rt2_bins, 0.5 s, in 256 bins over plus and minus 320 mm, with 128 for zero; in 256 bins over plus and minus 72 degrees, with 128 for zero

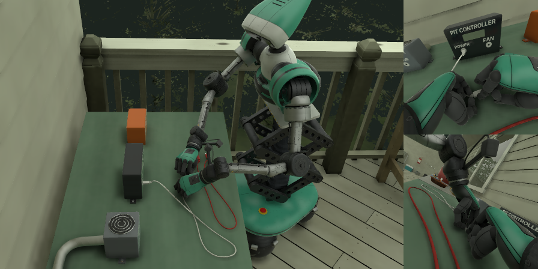R 538 326 735, 26 58 -77, 47 63 62, 0, tips 21 44 80, 17 50 125, 6 44 75, -10 40 66, -22 38 60. L 550 354 716, 5 -38 -92, -100 -8 -2, 0, tips 18 -35 106, 18 -57 108, 6 -43 74, -10 -40 66, -22 -39 60. Base. Camera 812 1542 1933, -20 -77 -61, -97 22 5

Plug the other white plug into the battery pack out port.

0 128 128 128 128 128 128 255 128 128 128 128 128 128 128 128 128 128 128 128 128 128 128 128 128 128 128 128 128 255 128 126 128 128 129 128 128 128 128 128 128 128 128 128 128 128 128 128
